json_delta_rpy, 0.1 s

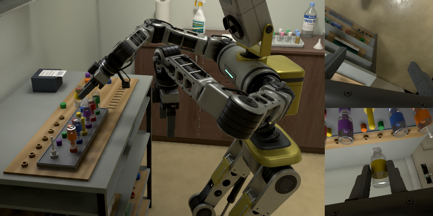R 607 -80 1062, 69 -10 -71, 14 99 0, 28. L 362 179 1060, 0 0 -100, 0 100 0, 110. Base. Camera 556 1155 1607, -16 -88 -45, -98 18 1

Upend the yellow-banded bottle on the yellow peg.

{"right": {"position": {"x": -0.4, "y": 0.5, "z": -8.2}, "rotation": {"roll": 0.0, "pitch": 0.0, "yaw": 0.3}, "grip": 0.22}}
